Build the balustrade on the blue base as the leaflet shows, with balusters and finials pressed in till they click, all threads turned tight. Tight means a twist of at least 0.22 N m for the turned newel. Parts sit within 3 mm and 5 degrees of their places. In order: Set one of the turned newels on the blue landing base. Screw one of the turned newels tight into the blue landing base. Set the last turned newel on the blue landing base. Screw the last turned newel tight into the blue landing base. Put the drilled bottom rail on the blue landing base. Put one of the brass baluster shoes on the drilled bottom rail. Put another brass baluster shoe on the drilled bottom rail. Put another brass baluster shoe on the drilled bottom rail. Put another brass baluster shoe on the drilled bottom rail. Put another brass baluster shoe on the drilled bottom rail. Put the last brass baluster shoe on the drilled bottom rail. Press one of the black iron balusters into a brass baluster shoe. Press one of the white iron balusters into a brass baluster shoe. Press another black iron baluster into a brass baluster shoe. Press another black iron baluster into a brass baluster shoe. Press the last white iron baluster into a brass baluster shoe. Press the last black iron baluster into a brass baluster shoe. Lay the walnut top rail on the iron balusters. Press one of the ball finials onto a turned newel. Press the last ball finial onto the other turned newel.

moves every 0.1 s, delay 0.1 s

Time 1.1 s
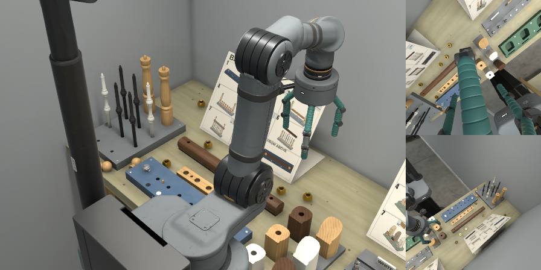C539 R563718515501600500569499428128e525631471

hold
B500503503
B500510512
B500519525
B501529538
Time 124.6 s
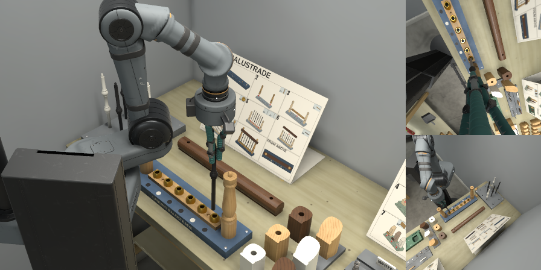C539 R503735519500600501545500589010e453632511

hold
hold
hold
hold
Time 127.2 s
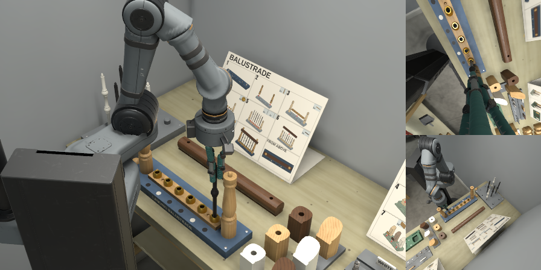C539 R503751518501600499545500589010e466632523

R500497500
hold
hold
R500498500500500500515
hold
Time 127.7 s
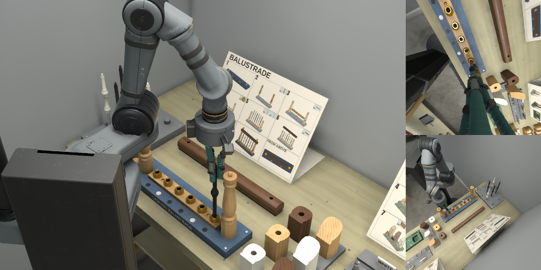C539 R503751518501600499545500589010e465632523

R500499500
hold
hold
hold
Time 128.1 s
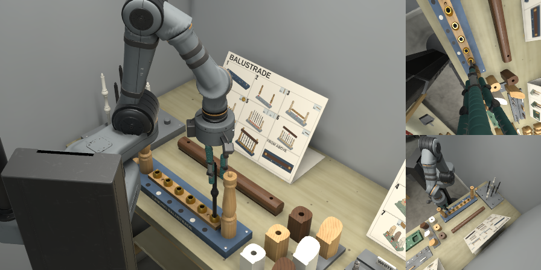C539 R503751518501600499545500589025e465632523

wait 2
R501487501e489499505
R500474502500500500506
R495463508500500500500
R490461516
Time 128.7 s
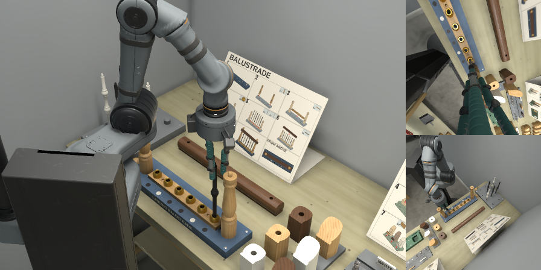C539 R504745519501600499545500589025e460631525

R484472530
R478484542500500501500
R475490547
R475491547
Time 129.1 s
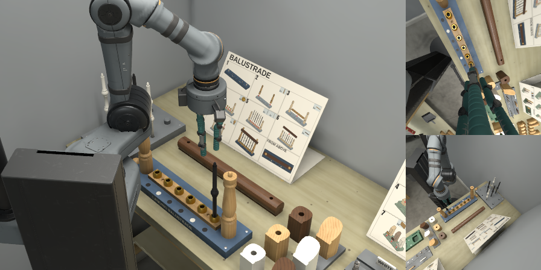C539 R497733530501600499545500589031e445631528

R475492546
R475493547501500501500
R475494548
R475496548
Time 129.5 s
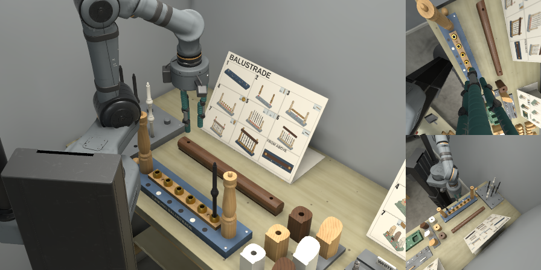C539 R487729551501600499545501589031e437631531

R475497548
R476498548
R476500548501500501500
R477502547
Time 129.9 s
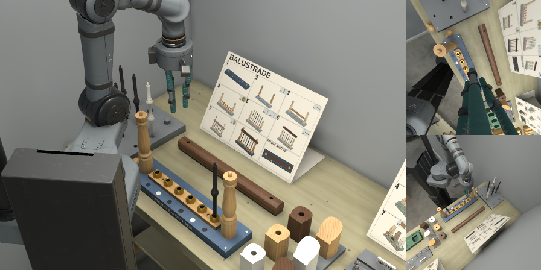C539 R475727574501600499545501589031e436631539

R476503548
R476504548
R476505548
R476506547
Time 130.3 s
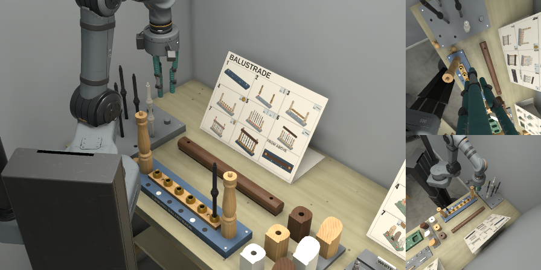C539 R466729593500600498545501589031e436633549

R477507546
R479508543
R482509535
R487509526
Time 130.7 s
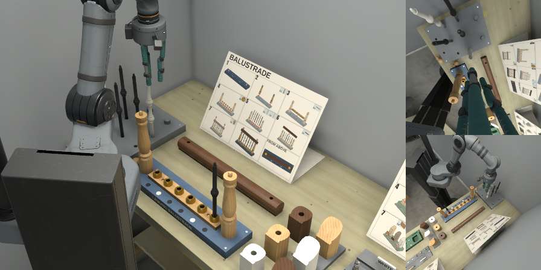C539 R456731612500600499545501589031e435638563

R494511516
R498512507
hold
R501502500
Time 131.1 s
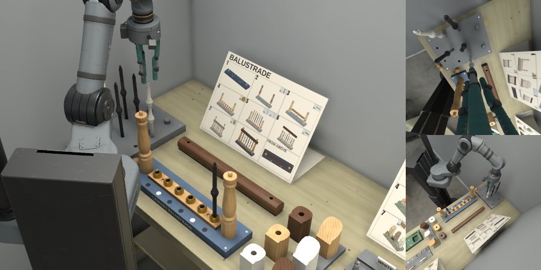C539 R452736620500600499545501589031e434641569

hold
hold
hold
hold
hold
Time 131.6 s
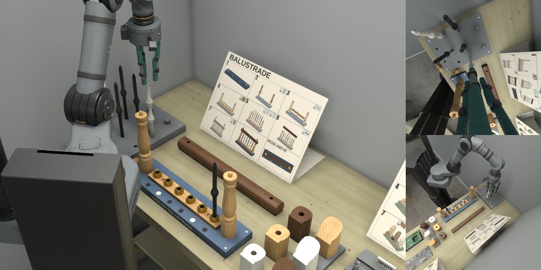C539 R452737620500600500545500589031e434641569

R500512499
R500523499
R500529500
R500529500500501500468
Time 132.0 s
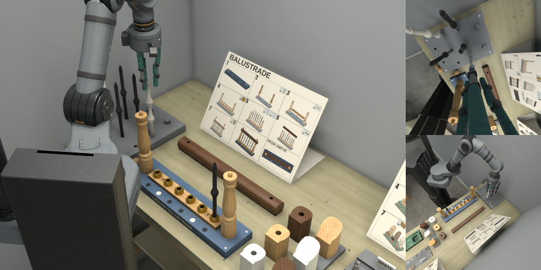C539 R452743620500600500545500589031e435642571

R500524499
R500516499
R499508500
hold
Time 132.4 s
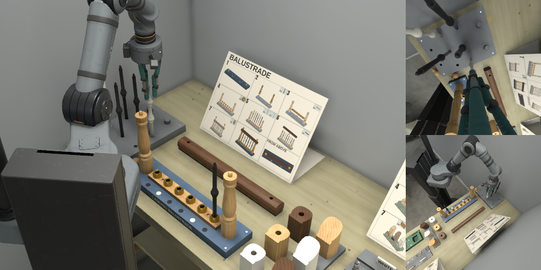C539 R452753620500600500546501589014e436646575

R500500500
hold
hold
hold
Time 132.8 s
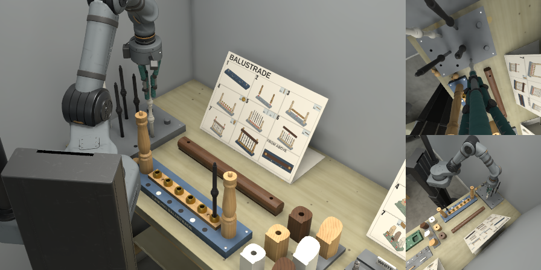C539 R452753620500600500546500589011e436646575

R500489500
R500477500
R500467499
R501464497
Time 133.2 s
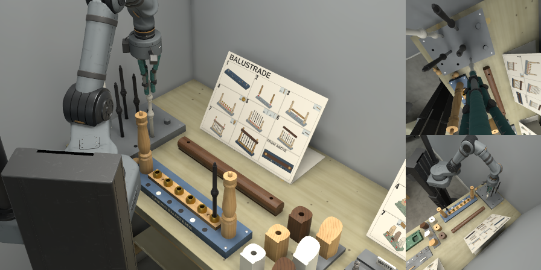C539 R452746620500600500546500589011e435644573

R507467487
R513475473500501500500e498487474
R519487462500502500500
R521495455500503500500
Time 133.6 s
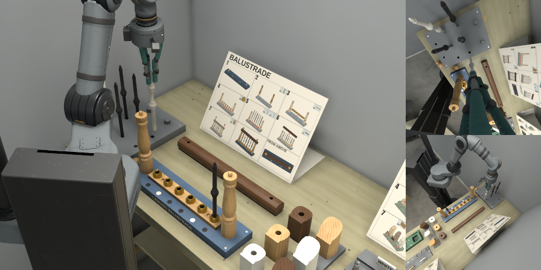C539 R456734612500600501546499589011e434638563

R522500454499503500500
R522501455
R523501454499502500500
R522500453499503500500
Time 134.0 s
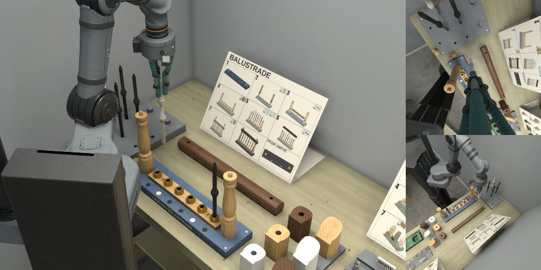C539 R465733592500600501549499587011e435633550

R522500453499503500500
R522500454499502500500
R523500454499502500500
R523500454498503500500
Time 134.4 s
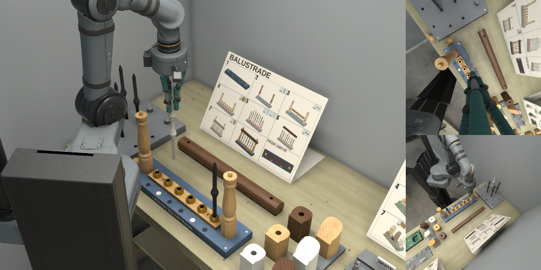C539 R474733572500600502553499585011e436631539

R523500454498503500500
R523500454499502499500e502500493
R523501454499502499500e502500499
R522501453499503499500e507500501
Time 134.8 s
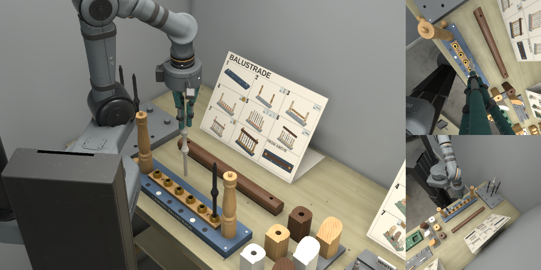C539 R484734552500600501556499583011e436631533

R521500455499503500500
R521500458499502500500
R517502466
R512504476499501500500
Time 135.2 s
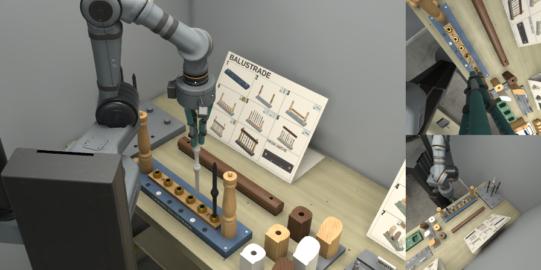C539 R492734533500600501559499581011e441631532

R506506487
R503508495
R501506499
R500502500
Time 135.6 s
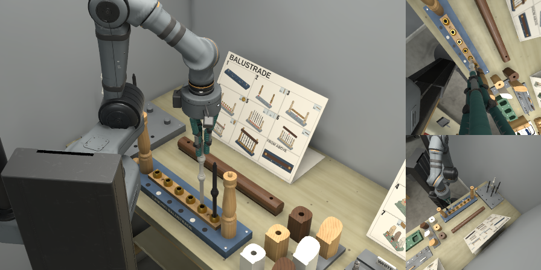C539 R495737528500600500559500581011e446631531

hold
hold
hold
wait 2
R500504499499500499500
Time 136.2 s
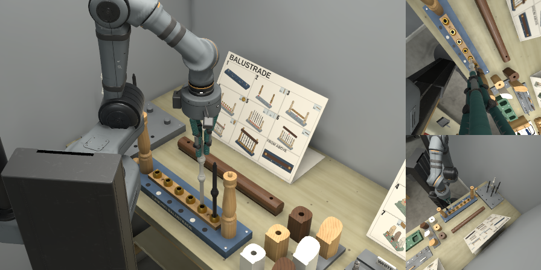C539 R495737528500600500559500580011e446631531

R500509499
R500511499
R500512500e508502504
R500514500
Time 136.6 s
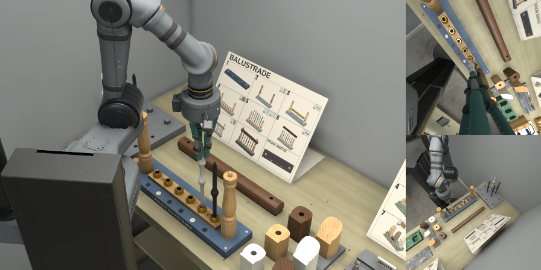C539 R495740528501600499559500580010e448631531

R499515500
R500516500
R500516499
R500512500e507505501
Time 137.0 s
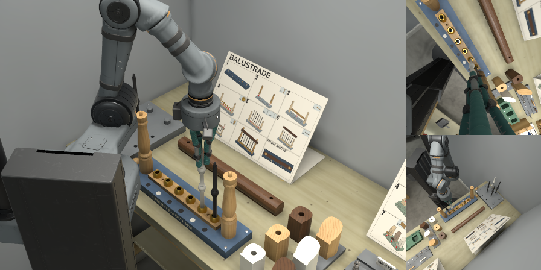C539 R495747528501600499559500581010e453632531

R500508500e502506502
R499507500e503504501
R499508500
R500509500
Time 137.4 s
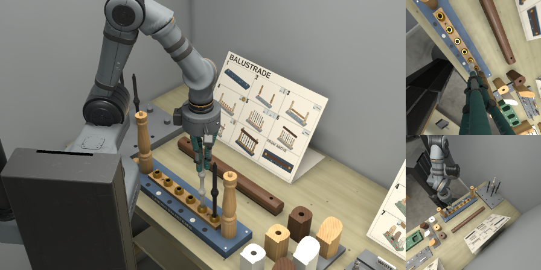C539 R495750528501600500559499580010e455634532

hold
hold
R500503500
R500498500
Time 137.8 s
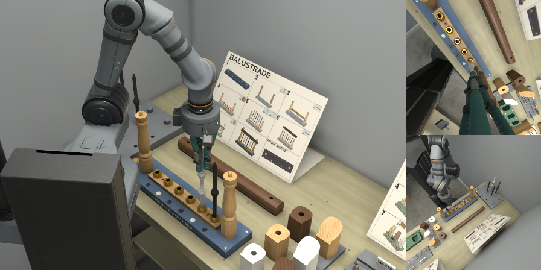C539 R495750528501600500559499580010e455634532

R500497500
hold
hold
R500498500499501500515
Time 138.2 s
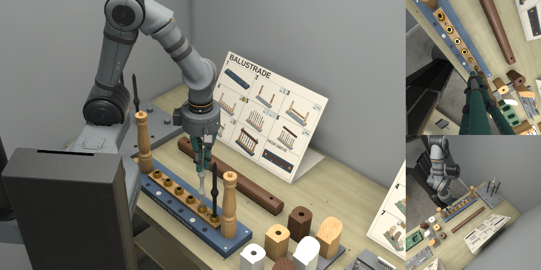C539 R495750528501600500559500581010e454634532

hold
hold
hold
R500501500
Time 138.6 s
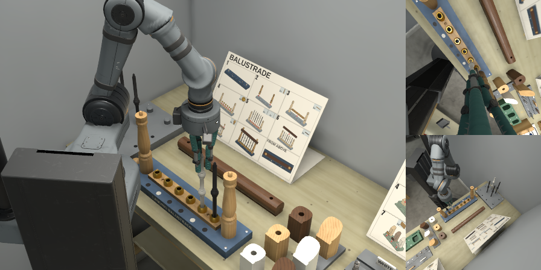C539 R495750528501600499560500580022e454633532

hold
hold
hold
R500488500
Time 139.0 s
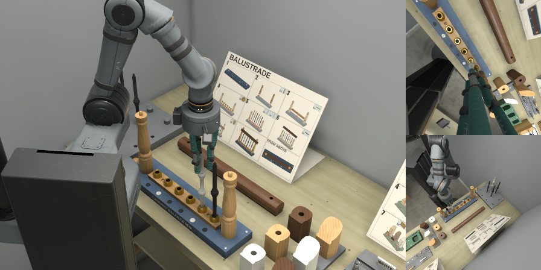C539 R495750528501600499560500580026e454633532

R500475501500499500506
R497464506
R492462514
R485471527
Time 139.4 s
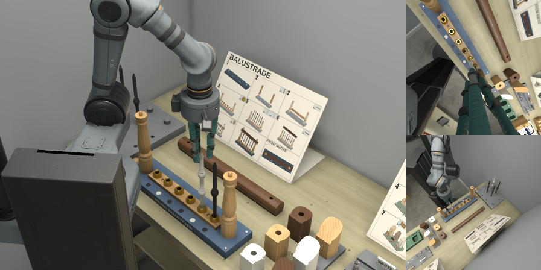C539 R494738529502600499559500581032e446632533

R479484539
R475491545
R475492545501500501500
R476492545
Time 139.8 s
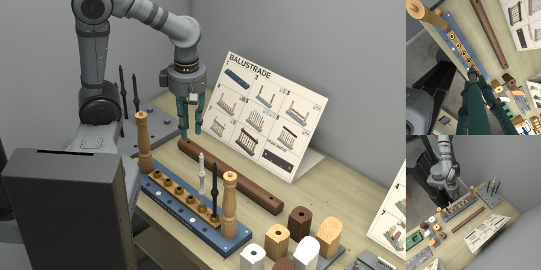C539 R484730549501600499559500580032e432631535

R476493545
R476495545
R476496546501500501500
R475497546
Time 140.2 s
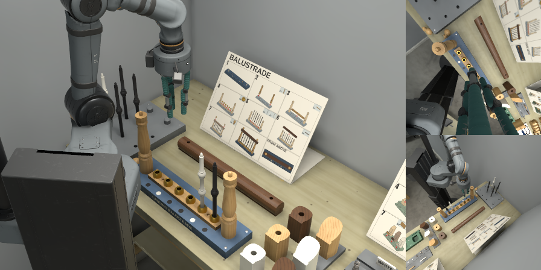C539 R475728566501600499560500580032e429631537

R476498546
R476499545
R475500546
R476502545
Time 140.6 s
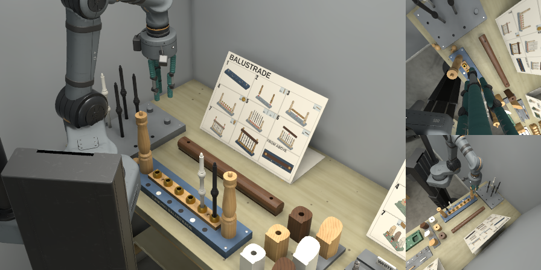C539 R465727586501600499560501580032e428632544

R476503546
R476504546
R476505545
R476506545
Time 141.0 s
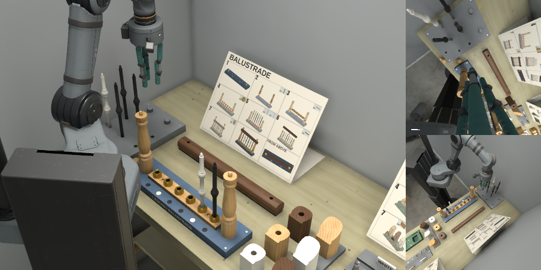C539 R454728606501600499560500580032e428636555

R477507544
R477507543
R479507541
R483508534
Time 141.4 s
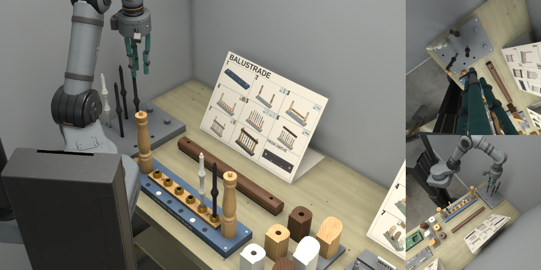C539 R444731624500600499560500580032e427642569

R488509525501500501500
R494511513
R499512506
hold
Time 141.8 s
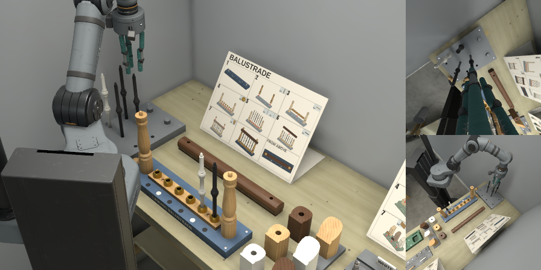C539 R439735634500600499560501580032e426648578

R501502500
hold
R500500500
hold
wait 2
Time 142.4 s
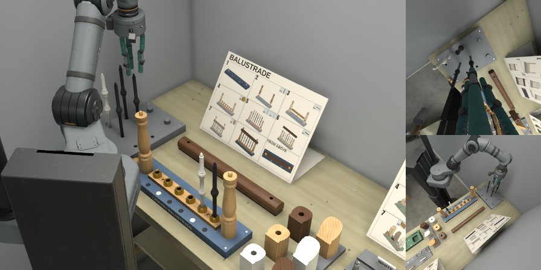C539 R439736634500600500560500580032e426649579

R500512500
R500524500e496510504
R499531501e497512507
R499530501500501499468
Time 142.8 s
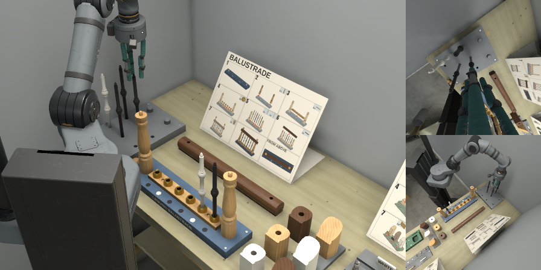C539 R439743634499600500560500580032e426651580

R500525501
R500517500
R500509500
hold
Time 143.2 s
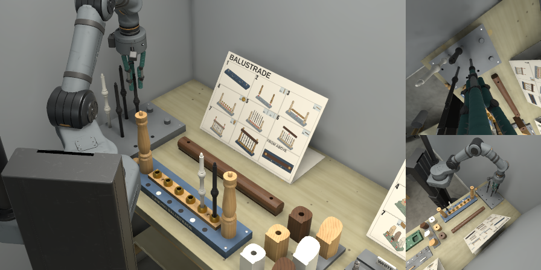C539 R439753634500600500560500580016e425655583

hold
hold
hold
hold
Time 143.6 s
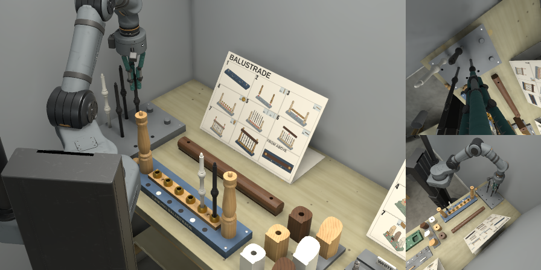C539 R439753634500600500560500580010e425655583

R500488500
R500475500
R500465499
R502462496
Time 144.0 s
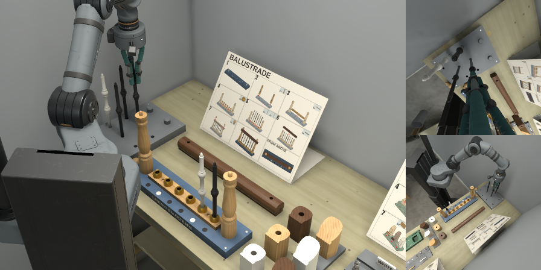C539 R439746634500600500560500580010e425653581

R508468484
R516477469
R521488458
R523496453
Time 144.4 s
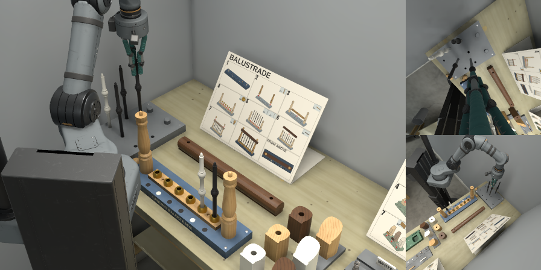C539 R443734625500600501560499580010e426645573

R524500452499500500500
R524500453
R524500453499500500500
R524500452e500491473
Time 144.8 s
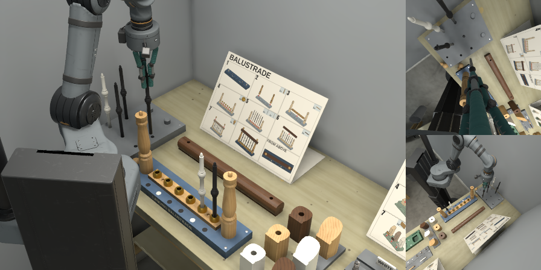C539 R453733604500600501560499580010e428637558

R524500452
R524500451
R525500452
R525500453
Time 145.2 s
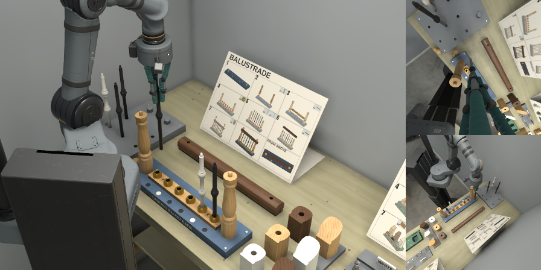C539 R463733583500600501560499580010e428633546

R524501453499500500500
R524501452
R524500451
R524500452499500500500
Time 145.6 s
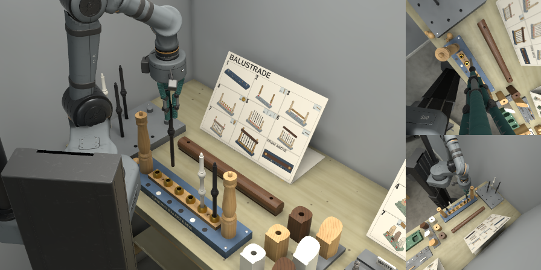C539 R473734563500600501560499580010e429631538

R524500453
R522500457
R517501464
R513503473
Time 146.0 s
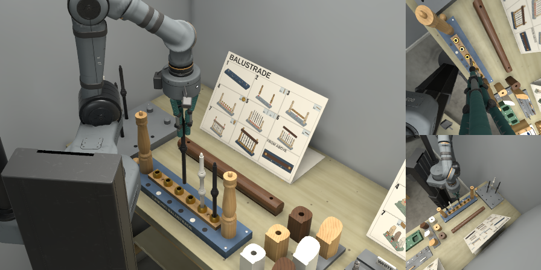C539 R483734543500600501560499580010e432631535

R508507484
R503510494
R501506498
hold
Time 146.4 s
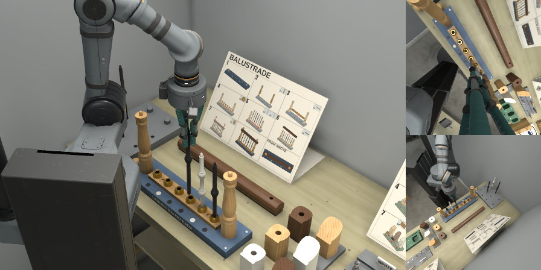C539 R485737537500600500560500580010e437631534

R500500500
hold
hold
hold
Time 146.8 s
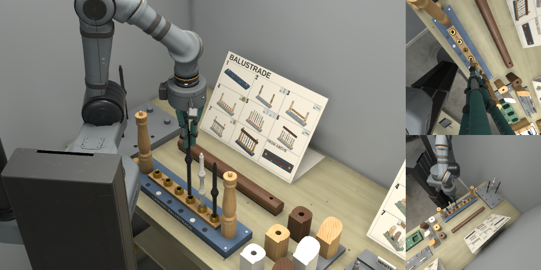C539 R485737537500600500560500580010e437631534

hold
R500504499500500499500
R500509499
R500511499
R501512500
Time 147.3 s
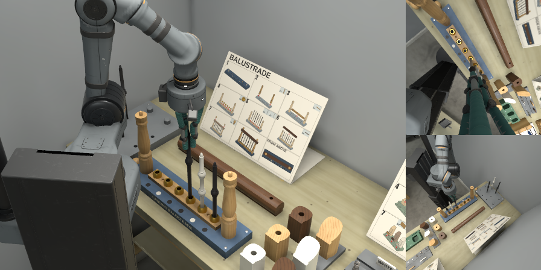C539 R485739537501600500560499580010e438631534

R500514500
R500515500
R500516500e509505502
R500516500e508506502
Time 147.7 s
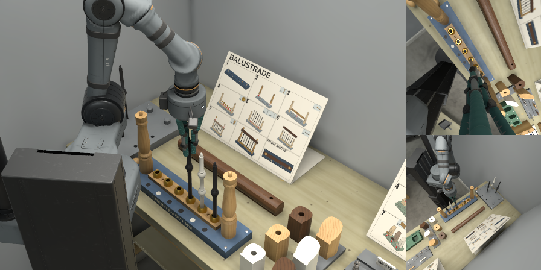C539 R486745537501600500560500580010e442632534

R499513500e506504502
R499510500e505502501
R500508499e506502501
R500508500e506502501
